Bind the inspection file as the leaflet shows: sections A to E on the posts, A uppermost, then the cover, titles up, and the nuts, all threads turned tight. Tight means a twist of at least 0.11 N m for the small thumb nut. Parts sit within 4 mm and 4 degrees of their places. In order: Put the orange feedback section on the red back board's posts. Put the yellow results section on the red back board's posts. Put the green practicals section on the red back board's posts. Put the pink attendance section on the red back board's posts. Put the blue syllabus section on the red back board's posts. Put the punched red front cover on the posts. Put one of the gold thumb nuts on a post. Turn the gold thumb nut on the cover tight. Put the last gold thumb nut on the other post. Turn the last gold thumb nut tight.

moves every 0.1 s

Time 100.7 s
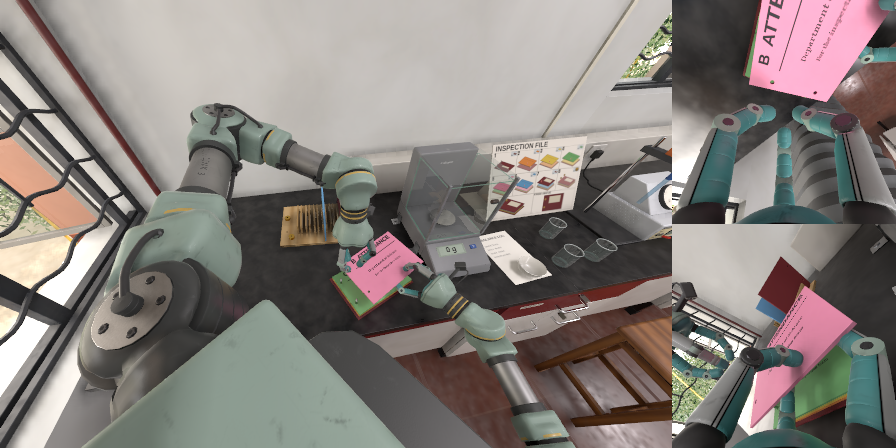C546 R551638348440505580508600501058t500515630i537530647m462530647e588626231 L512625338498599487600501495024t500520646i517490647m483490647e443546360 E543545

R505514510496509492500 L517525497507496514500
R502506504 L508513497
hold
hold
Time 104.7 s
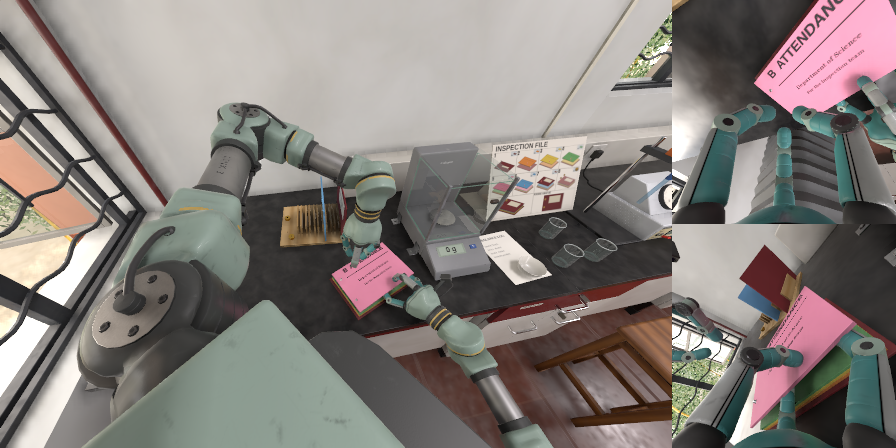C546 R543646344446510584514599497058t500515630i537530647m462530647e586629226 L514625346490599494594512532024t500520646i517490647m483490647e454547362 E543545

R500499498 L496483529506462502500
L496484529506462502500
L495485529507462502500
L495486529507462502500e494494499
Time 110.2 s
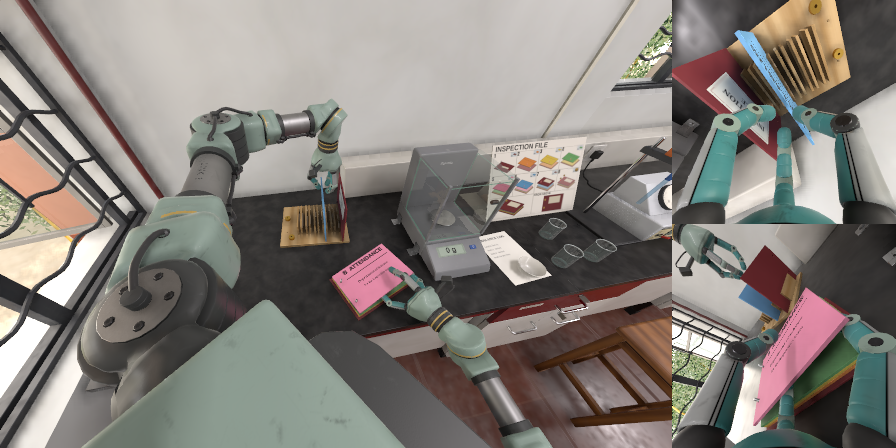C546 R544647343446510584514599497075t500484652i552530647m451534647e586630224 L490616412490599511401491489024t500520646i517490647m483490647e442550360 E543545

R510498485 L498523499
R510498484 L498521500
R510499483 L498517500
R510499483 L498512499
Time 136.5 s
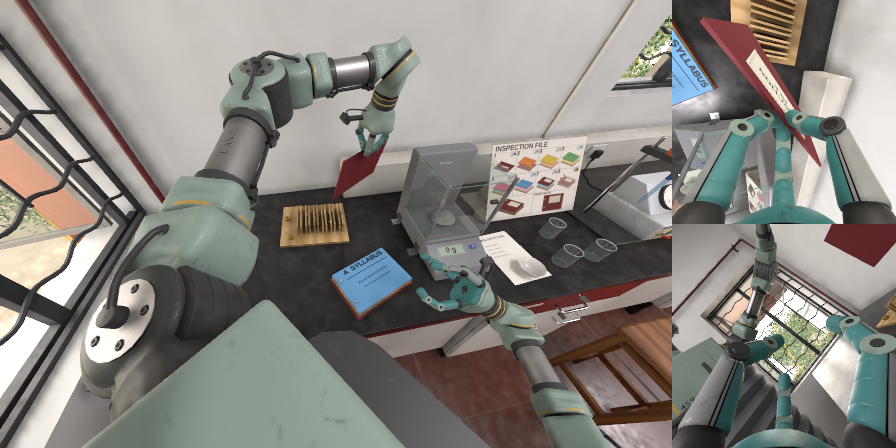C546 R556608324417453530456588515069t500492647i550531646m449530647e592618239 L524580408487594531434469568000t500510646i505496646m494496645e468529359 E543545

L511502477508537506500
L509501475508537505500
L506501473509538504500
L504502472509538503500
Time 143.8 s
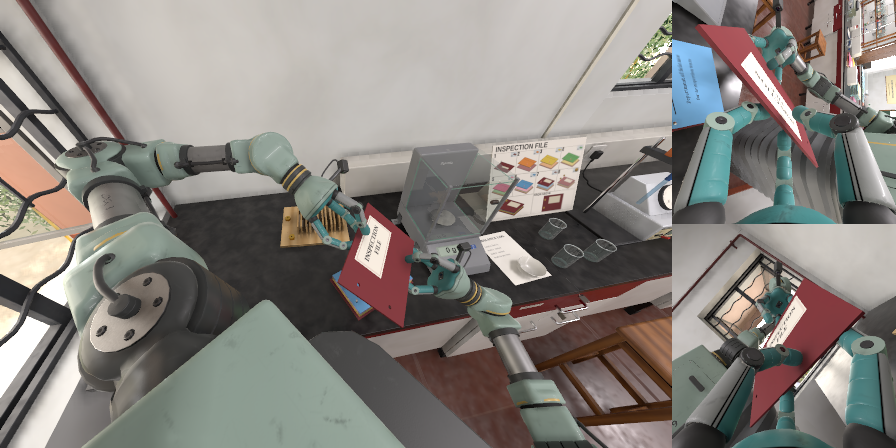C546 R542601328416453528456588515058t500515631i539529647m462528647e588620242 L512586330575553461551416482030t500520647i522488646m479488647e399554335 E543545

R502499498 L498497499m500502500
R505502497 L495495501i498503501m501502500
R510506495 L490491504i497503501m502502500
R512511495499501499500 L486491506501500502500i496503500m503502499
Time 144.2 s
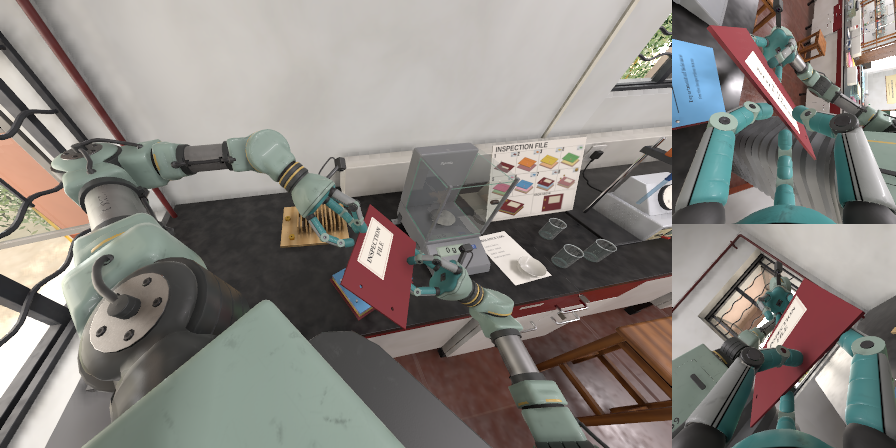C546 R544602328416453528456588515058t500516631i539529647m462529647e588620241 L510584331575554461551416482028t500520647i521489647m480490647e398554334 E543545

R513515496498504497500 L483494508501500506500m503501500
R510520501497508495500 L483505509502499513500i497501499
R507527506495514491500 L485519510503498521500i498499500m502499500
R504532512493518488500 L489532509504497527500i499499500
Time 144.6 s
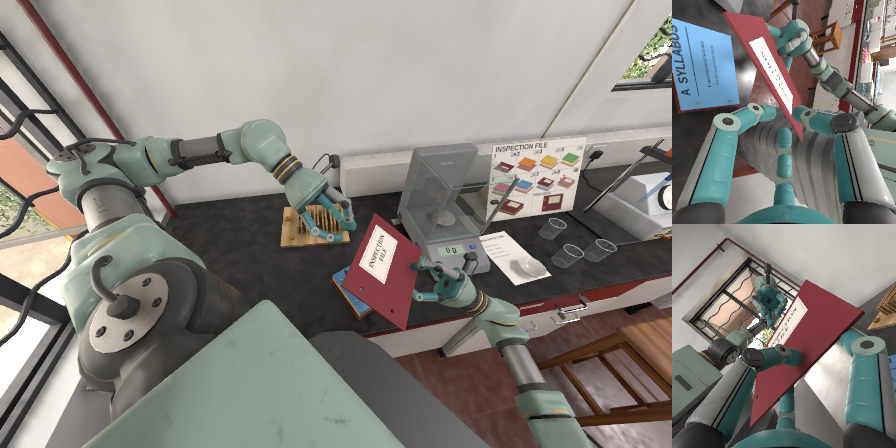C546 R547610329416460538463592516058t500515631i539529647m462529647e590621238 L504587335566565463563425481024t500520647i517491647m482490647e398554334 E543545

R503536515492521486500 L495540508506496531500
R504537518491522485500 L501545507507495533500
R504537520491522484500e498508488 L506548505508495534500e550486539
R506536521490521484500e500505488 L512550504509494534500
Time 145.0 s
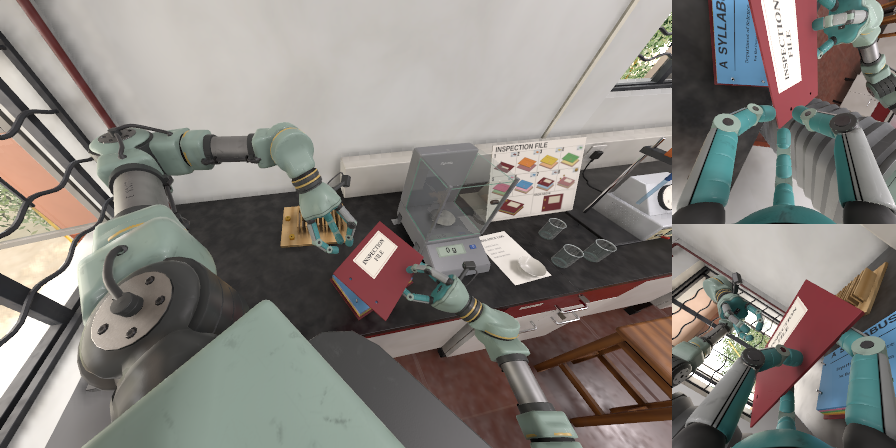C546 R548623337423479561484598513058t500515631i539529647m462529647e589625231 L503603337539587470587454481024t500520647i517490647m483490646e408551343 E543545

R507537522490521483500e501503492 L518551503510494534500
R509536522490520483500 L523553501511493533500
R509534523491519483500 L528554499512493531500
R510529521492517485500 L527548498511494527500
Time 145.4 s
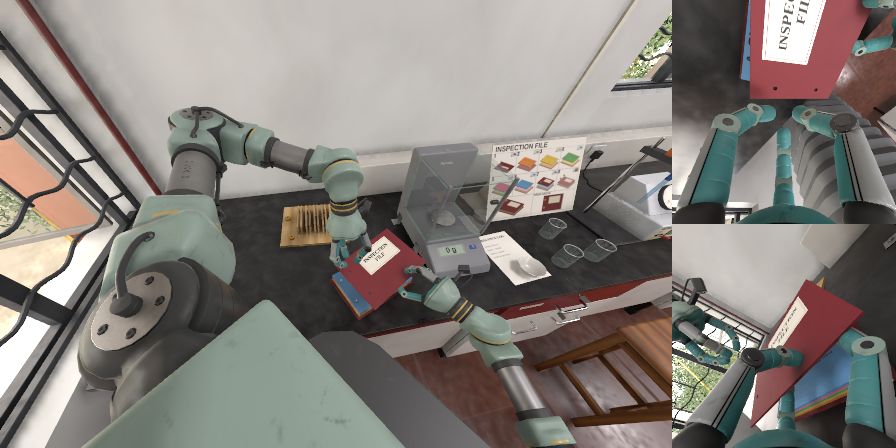C546 R551636345437501578505600503059t500516631i539529647m462529647e589626229 L510622339506598483599491485024t500520647i517490647m483490646e435547357 E543545

R508522517494513488500 L523538497509496521500
R505514511496509492500 L516525497506497513500
hold
L502504498502499502500
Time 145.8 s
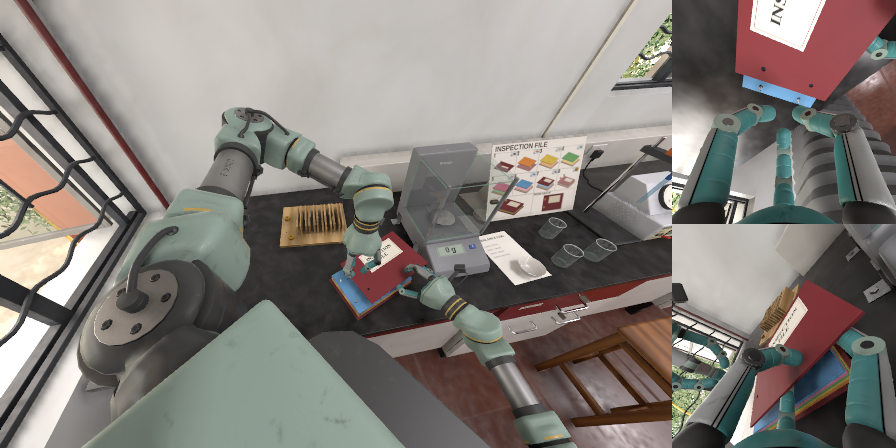C546 R552642349446510583514599498058t500515631i538529647m462529647e589625230 L514630339491599489599508488024t500520647i517490647m483490646e454549362 E543545

hold
R500498498
hold
hold
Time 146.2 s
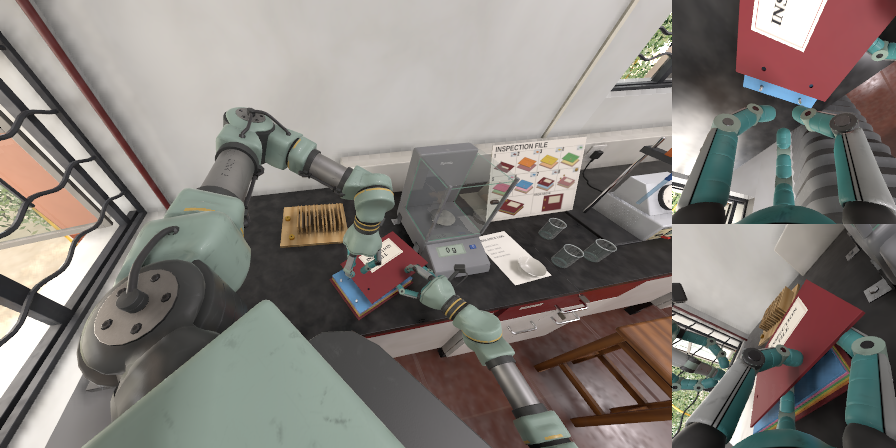C546 R553642349446510583514599497059t500516631i539529647m462529647e590625230 L514631339491599490599508489024t500520647i517490647m483490646e456549362 E543545

hold
hold
hold
hold
hold
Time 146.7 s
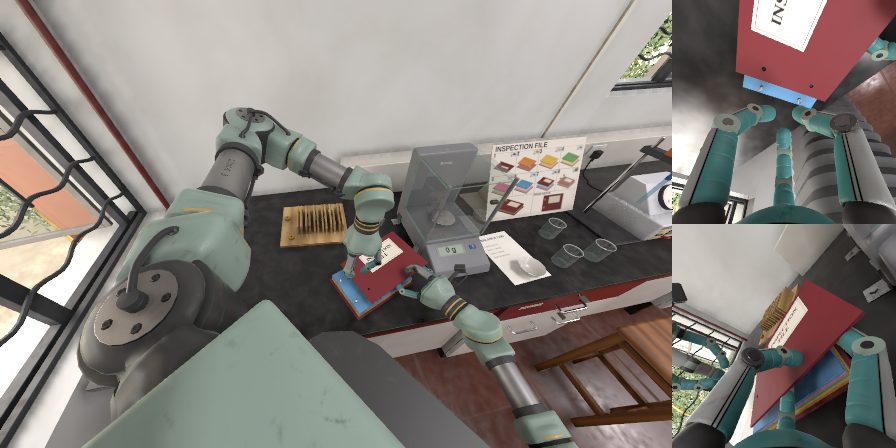C546 R553642349446510583514599497059t500516631i538529647m462529647e590625230 L514630339491599489599508489024t500520647i517490647m483490646e456549362 E543545

R497498496
R493498494500500500500
R488498490
R484497487500500499500
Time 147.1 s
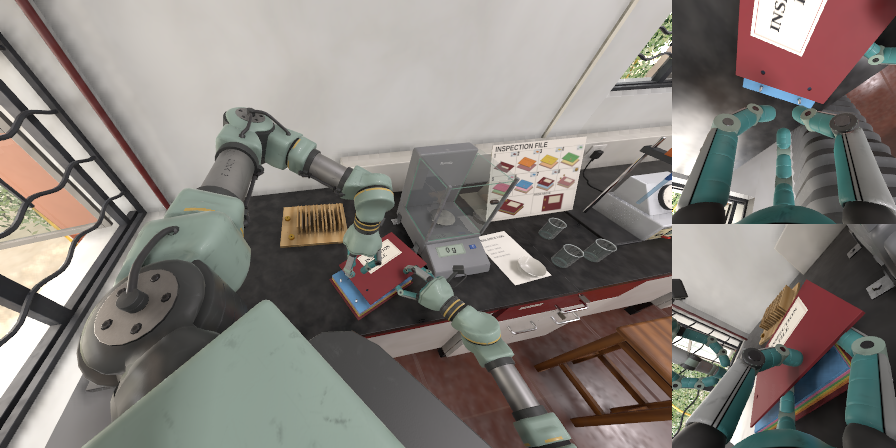C546 R551642348446510583514599497058t500515631i538529647m462529647e590625229 L514630339491599489599508489024t500520647i517490647m483490646e455549362 E543545

R482498486
R481498485501500498500
R484498487
R487498489
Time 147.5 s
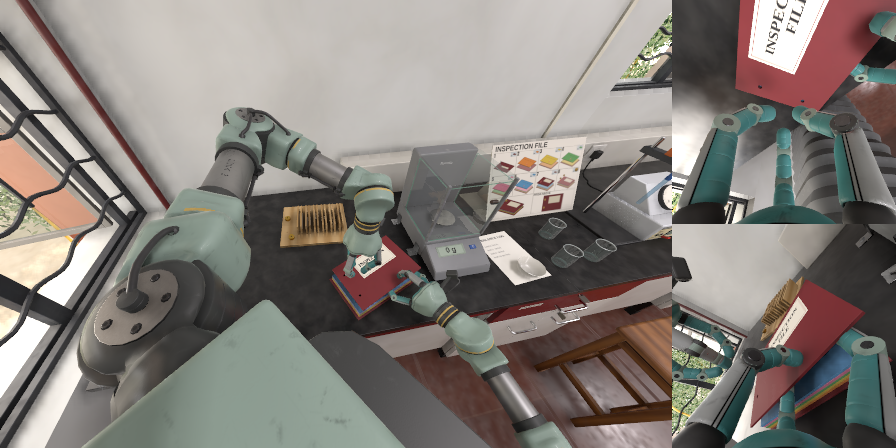C546 R545642344446511583516599497059t500516631i538529647m462529647e591626226 L514630339491599489599508489024t500520647i517490647m483490646e456549362 E543545

R492498493
R495499496
R498500498
R499502498
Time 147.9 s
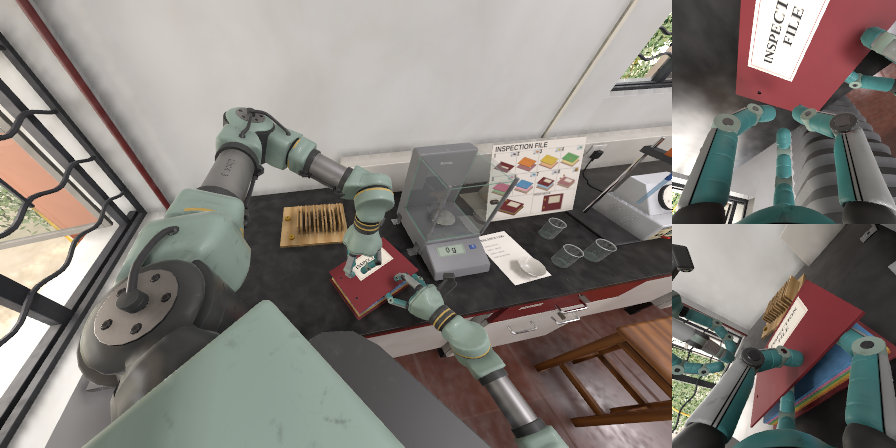C546 R543642343446511583517599498059t500516631i538529647m462529647e591626225 L514630339491599489599508489024t500520647i517490647m483490646e456549362 E543545

R500503498
R500503498
R500503498
hold
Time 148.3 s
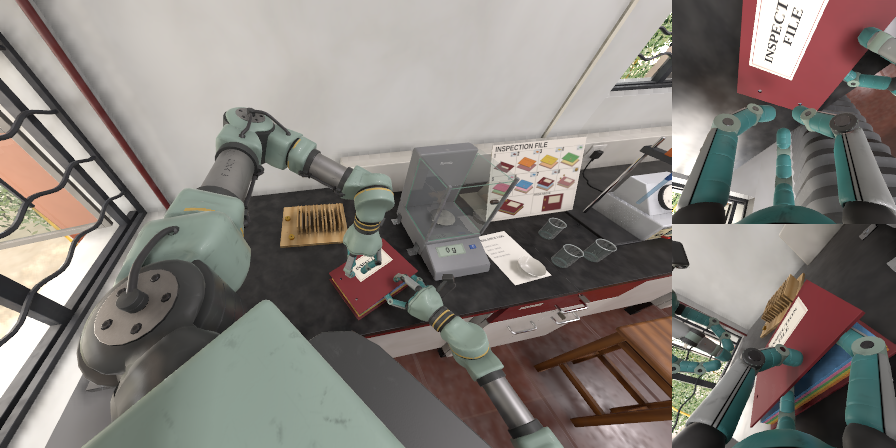C546 R543644343446511583516599498058t500515631i538529647m462529647e590627225 L514630339491599489599508489024t500520647i517490647m483490646e456549362 E543545

hold
R500499499
hold
hold
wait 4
